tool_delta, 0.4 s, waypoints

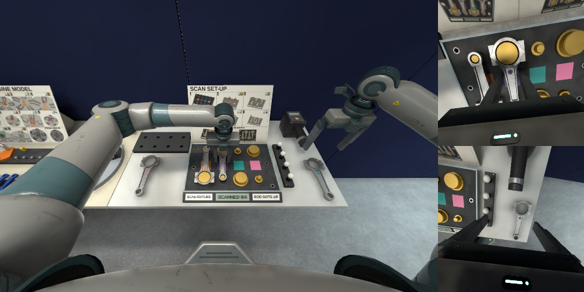R 416 449 372, 0 100 0, 100 0 0, 128. L 15 575 396, 0 100 0, 100 0 0, 46. Base. Head 0 50. Camera 602, 0 77 64, 100 0 0

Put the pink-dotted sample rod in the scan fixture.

R500500500 L491438469500500500500 B500500500 E499500
